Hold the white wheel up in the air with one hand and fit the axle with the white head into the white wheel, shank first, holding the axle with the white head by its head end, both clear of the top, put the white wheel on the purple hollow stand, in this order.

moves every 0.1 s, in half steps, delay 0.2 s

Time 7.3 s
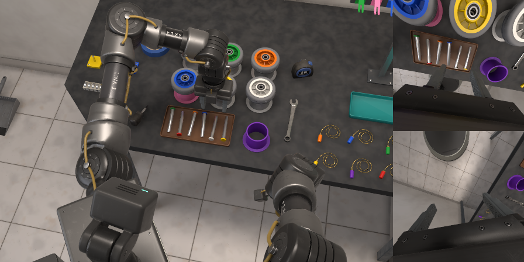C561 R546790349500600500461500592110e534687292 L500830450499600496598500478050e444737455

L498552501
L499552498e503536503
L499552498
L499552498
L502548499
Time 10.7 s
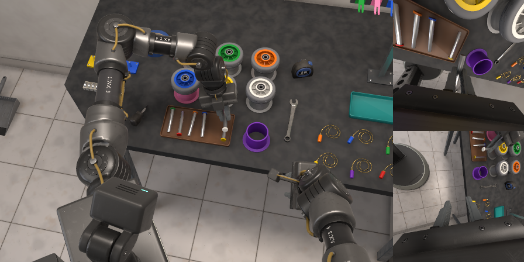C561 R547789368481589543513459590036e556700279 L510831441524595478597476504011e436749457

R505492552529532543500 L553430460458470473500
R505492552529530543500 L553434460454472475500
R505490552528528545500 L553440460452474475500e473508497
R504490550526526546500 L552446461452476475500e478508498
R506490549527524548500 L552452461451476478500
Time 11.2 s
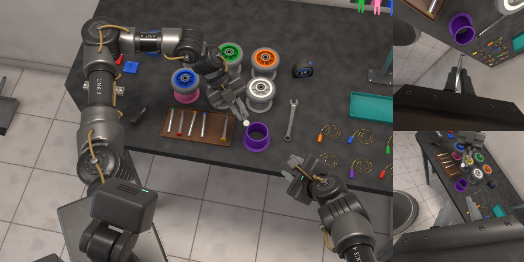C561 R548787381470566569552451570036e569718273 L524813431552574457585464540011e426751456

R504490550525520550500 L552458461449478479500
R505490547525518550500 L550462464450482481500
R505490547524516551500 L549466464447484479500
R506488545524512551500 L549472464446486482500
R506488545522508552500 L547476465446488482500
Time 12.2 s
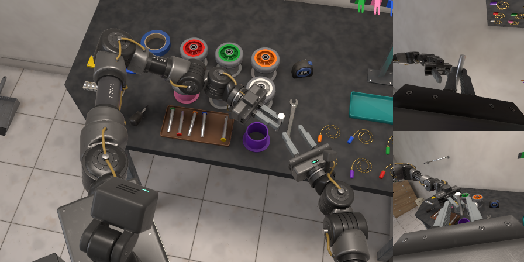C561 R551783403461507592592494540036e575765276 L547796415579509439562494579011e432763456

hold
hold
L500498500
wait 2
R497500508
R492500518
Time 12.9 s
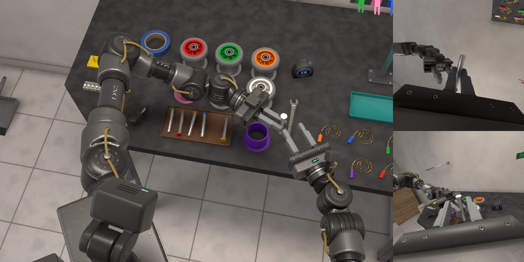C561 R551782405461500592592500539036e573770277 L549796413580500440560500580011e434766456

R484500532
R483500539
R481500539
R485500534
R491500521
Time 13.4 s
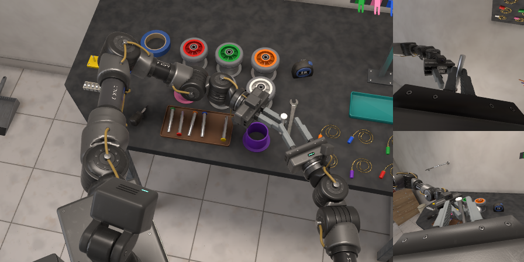C561 R549782410461500592592500539036e571771282 L549796413580500440560500580011e434766456

R494500513
hold
hold
hold
R500498500500500500464
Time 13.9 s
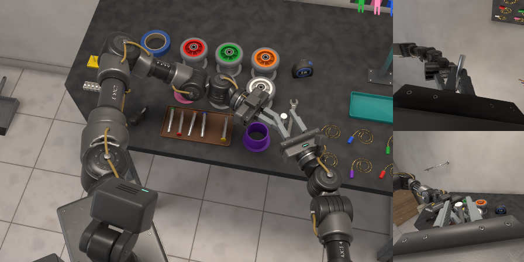C561 R546782416461500592592500539036e568771288 L549796413580500440560500580011e434766456

hold
hold
R499500498
hold
hold
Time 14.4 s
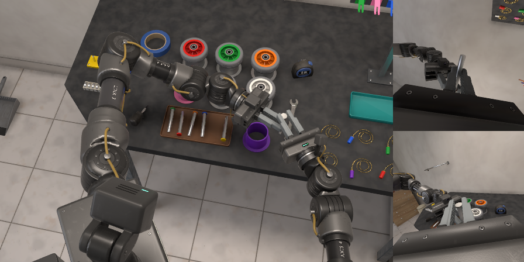C561 R546782416461500592592500539017e568771288 L549796413580500440560500580011e434766456

hold
L500500500500500500540
L500500500500500500540
L500500500500500500540
L500498500500500500540
L500498500500500500540
L500498500500500500540
L499500498500500500540
L499500498500500500540
L500500500500500500540
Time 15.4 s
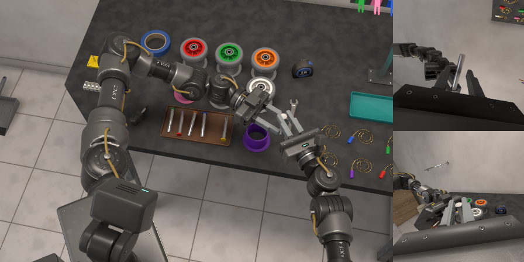C561 R546782416461500592592500539017e568771288 L549796413580500440560500580045e434766456

L500500500500500500540
L500500500500500500529
L499500498
hold
hold
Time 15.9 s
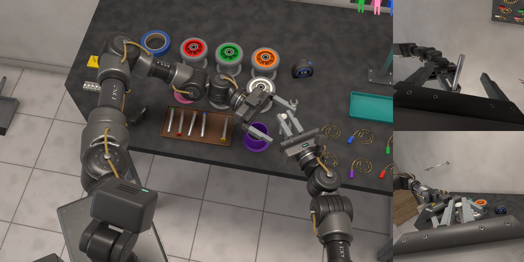C561 R546782416461500592592500539017e568771288 L549796413580500440560500580110e434766456

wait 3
L495500504
L486500509
L474500521502500499500
L463500531506498498500
L460502541516492496500
L466506541528484494500
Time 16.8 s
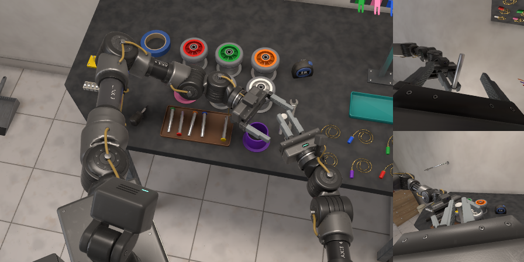C561 R547782416461500592592500539017e568771288 L546796415580500440560499580110e432765456

L481510539541478491500
L493514537551474489500
L502516538560472488500
L503518537565470490500
L503520537566472494500
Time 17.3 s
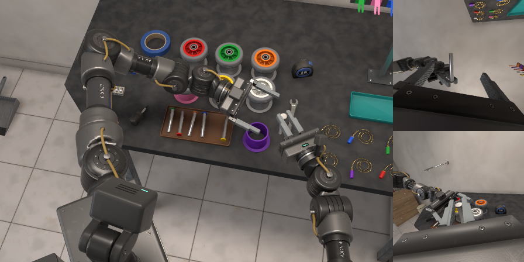C561 R546782416461500592592500539017e568771288 L540798425588509453548474584110e421761455

L502522538566474499500
L502524538568476504500
L502526538567478507500
L502526538566478511500e512496504
L500528539567480513500
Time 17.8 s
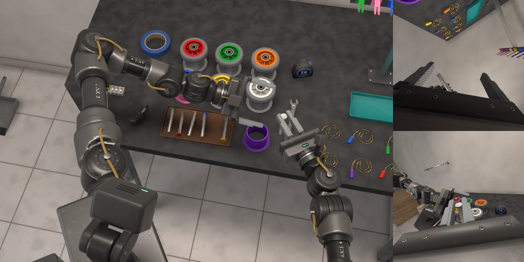C561 R546782416461500592592500539017e568771288 L540803435596524485528428564110e417760454

L499526537567482518500
L497530537566482522500
L497528537564484527500
L497530537563484530500
L497530537561486532500
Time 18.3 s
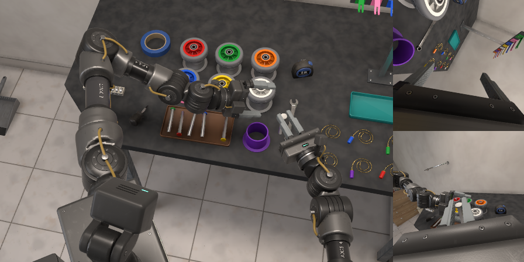C561 R546782416461500592592500539017e568771288 L540810445592535518532407519110e421761455

L496532536559486537500e557510504
L495532536556486541500e559504503
L495530536555486543500e563502502
L494534534553488549500
L495532532549488550500
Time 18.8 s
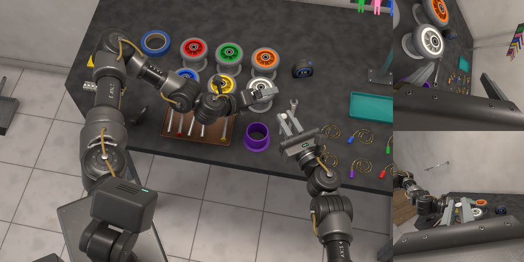C561 R546782416461500592592500539017e568771288 L539818454576543549559422477110e433763456

L496526529540490543500e558540491
Re501492502 L497522525531492537500e541572484
L494522524524492534500e529596476
L492522524524492536500e528612466
L492524524525492538500e527616458
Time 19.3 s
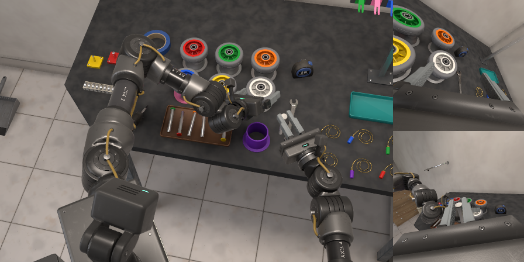C561 R547782415461500592592500539017e568771288 L538825462554544572584463460110e447770455

L493524522522492535500e524600457
L493520515516492526500e521568466
L495512508511494517500e511538479
L497504503e505516490
hold
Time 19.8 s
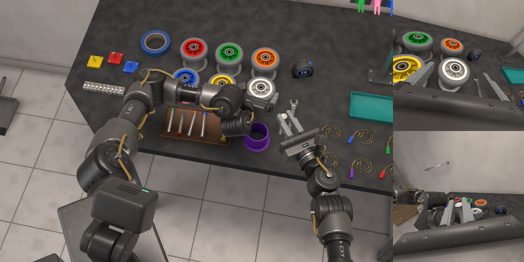C561 R547782416461500592592500539017e568770288 L537830467537543583592496461110e453793446

hold
hold
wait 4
L505506502
L507514508
L509524518
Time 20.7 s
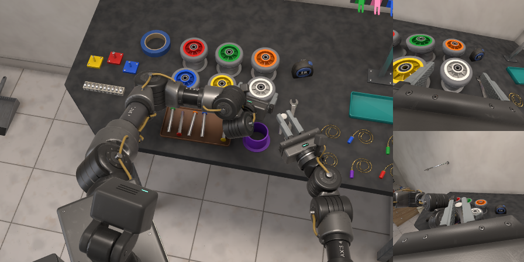C561 R546782416461500592592500539017e568770288 L536831468534542584593500462110e454795445

L509532524498500501500
L509536531
L510540533
L508536531
L507528523
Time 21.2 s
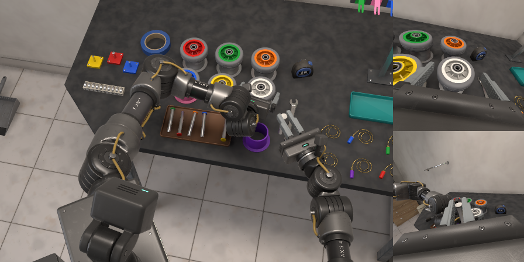C561 R547782416461500592592500539017e568770288 L539837472534542584593500462110e461781449

L505520518
L504512509
L502506506
hold
hold
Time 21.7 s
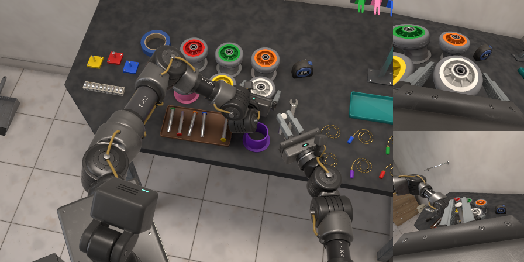C561 R546782416461500592592500539017e568770288 L541843478534542584593500462110e466774450

hold
L499500498500500500460
L499500498502500499460
L500500500502500499460
L500498500500500500460
L500498500500500500490
L500498500500500500490
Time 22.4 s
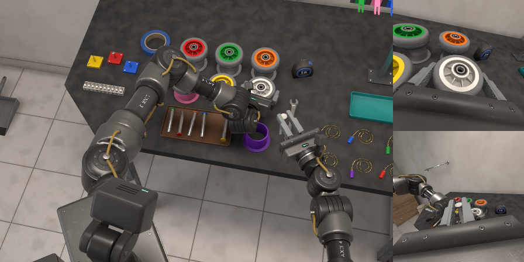C561 R546782416461500592592500539017e568770288 L541844478534542584593500462099e467774449

L500498500500500500490
hold
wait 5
L497498499
hold
hold
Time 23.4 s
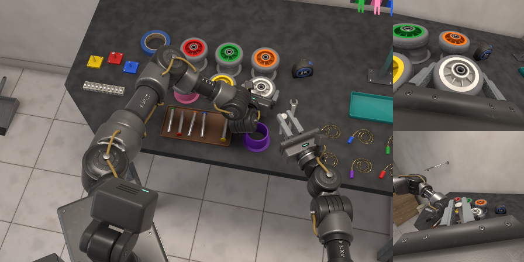C561 R547782416461500592592500539017e568770288 L541844478534542584593500462099e467773449

hold
L499492498
L501484497
L502474493500504500500
L504466483500512500500
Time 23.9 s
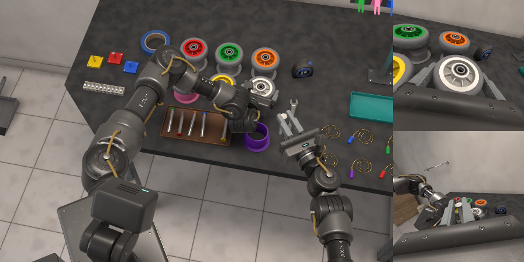C561 R547782416461500592592500539017e568770288 L541843478534542584593500462099e466773450

L509462469500524500500
L513466456500536500500
L514474448500544500500e498402511
Re500500500 L513480444500546500500e496420506
L513484437500550500500e475464507
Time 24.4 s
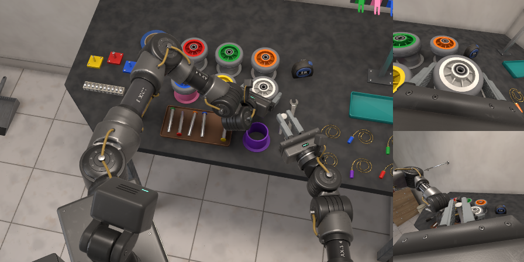C561 R546782416461500592592500539017e568770288 L543835472549542576584500445099e464763452

L514482435500554500500e453496511
L514478430499558498500e437512513
L517476425501562497500e435516514
L515478422501562497500e431518509
L514478420501562497500e436514507
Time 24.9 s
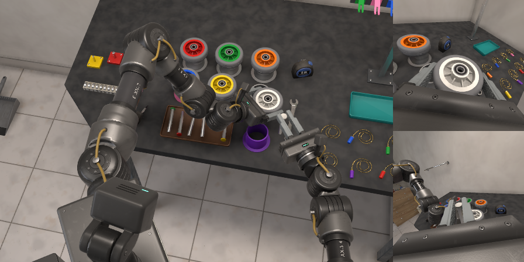C561 R546782416461500592592500539017e568770288 L546831456577544546552500414099e456754455

L513478420499562498500e446510505
L511480421500562500500e454508502
L509478422500560500500e468506501
L504480421500560500500e478510500
L504480421498560501500e489508500
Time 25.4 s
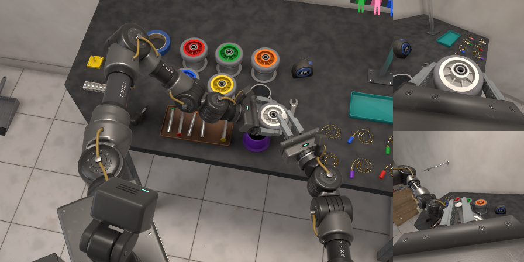C561 R547782416461500592592500539017e568770288 L549826436590543502502500400099e442757456

L504480421498562501500e506504500
L503480428500556500500e519498499
L502474437500550500500
L501470451500538500500
L500470466500526500500
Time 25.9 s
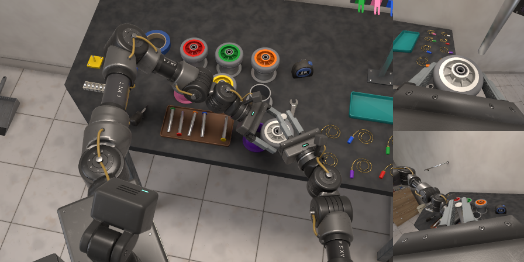C561 R547782416461500592592500539017e568770288 L550821418580542458454500411099e441759456

L499472481500514500500
L501478491
L499486498
L500492500
hold
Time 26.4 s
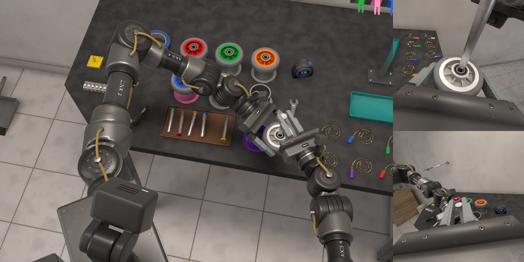C561 R546782416461500592592500539017e568770288 L550815411572543446440500420099e444755456

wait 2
R500500500
R501504497501500502500
R503508497
R503510497501500502500
R502512499
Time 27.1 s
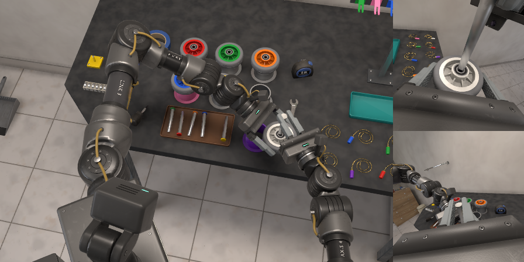C561 R547783416461500592592500539017e568770288 L550815412572543446440500420099e444755456

R498512501
R497508499
R499502498
hold
hold
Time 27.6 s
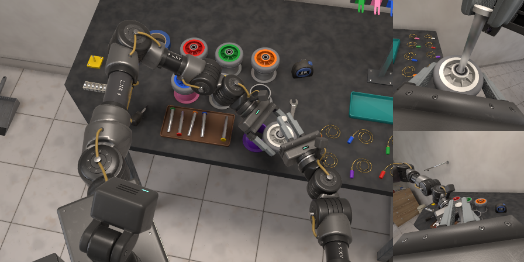C561 R547786415461500592592501539017e567773288 L550815412572543446440500420099e444755456

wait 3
R499498498
hold
hold
R499504498
R499512498
R499526498
R497534499
